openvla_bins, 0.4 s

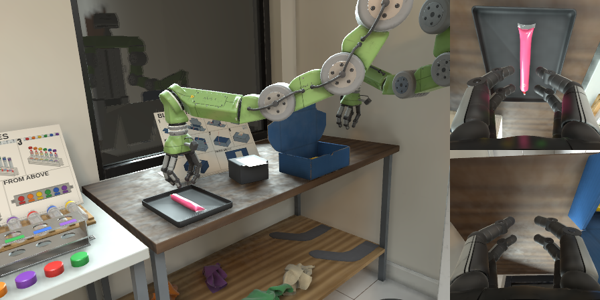R 555 -116 1527, -3 93 36, -78 20 -59, 31, tips 19 -24 147, 18 23 146, -18 24 147, -18 -23 147. L -132 95 1055, 7 97 24, -78 20 -59, 35, tips 18 25 147, 18 -25 147, -18 -25 147, -18 25 147. Base. Camera 426, -7 -97 -24

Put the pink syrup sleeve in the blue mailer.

128 128 128 128 128 128 64 128 128 128 128 128 128 128 128 128 128 128 128 130 170 141 128 128 128 71 128 128 128 128 128 128 128 128 128 128 128 128 128 128 128
